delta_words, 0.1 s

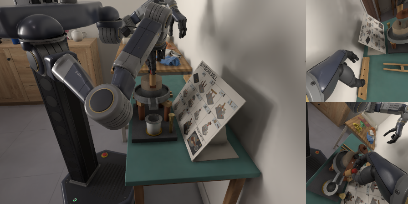R -2 262 701, 4 100 3, -8 -2 100, 18, tips 15 30 124, 25 63 125, 6 63 125, -10 43 56, -22 41 51. L 136 205 1121, 0 100 0, -62 0 78, 68, tips 15 -5 124, 24 -88 125, 6 -88 125, -10 -40 66, -22 -39 59. Base. Camera 1301, 0 51 86, 100 1 0

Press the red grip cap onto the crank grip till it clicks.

R right 0 tipaway 0 open 14t499493500i499506500m500507500r500498506l501498505 L right 0t500500500i500500500m500500500r500500500l500500500 B500500500
